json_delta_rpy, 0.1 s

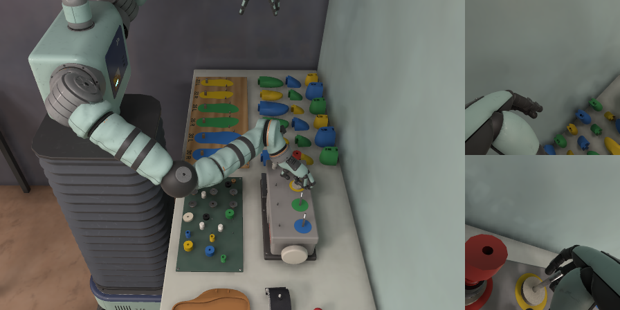R 593 -184 965, 6 8 -99, 82 -57 0, 34, tips 13 8 93, 13 71 93, 5 37 63. L 471 144 1347, 0 0 -100, -100 0 0, 81, tips 13 10 103, 18 -89 104, 3 -90 105. Base. Camera 411 -997 1873, -1 72 -70, 100 1 0

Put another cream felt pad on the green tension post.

{"right": {"position": {"x": 0.1, "y": 0.0, "z": 4.2}}}
